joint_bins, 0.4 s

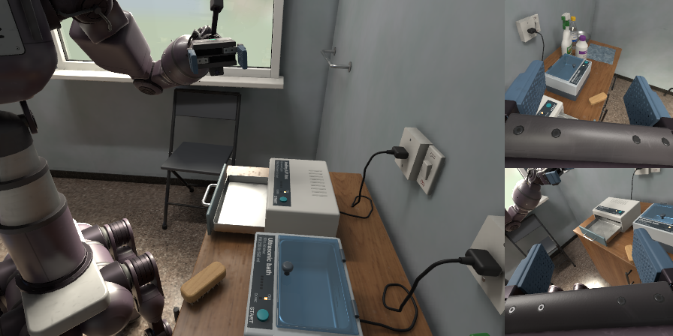R joints 28 35 -22 115 -66 59 -43, 468 -53 375, -12 99 -7, 98 11 -17, 94. L joints -36 32 41 142 -78 41 -44, 319 414 382, 90 -42 -6, -43 -90 -7, 94. Torso joints 315. Camera 858 52 500, -66 56 -51, 64 77 2

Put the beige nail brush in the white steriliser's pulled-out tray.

127 133 121 126 134 121 121 255 130 124 125 126 126 132 125 255 138
